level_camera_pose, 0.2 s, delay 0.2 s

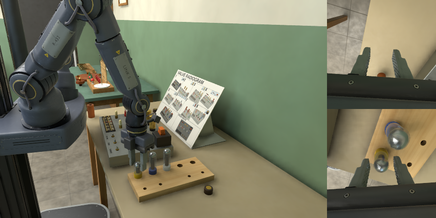R -84 467 698, -1 100 0, 78 0 -63, 42. L -270 376 1407, 0 100 0, 58 0 -81, 39. Base. Camera 538, 0 35 94, 100 -1 0
R479617425499600500578500437042 L433594602500600500558500419039 B500500500

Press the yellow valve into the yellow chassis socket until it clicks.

R479621424500600500578500437042
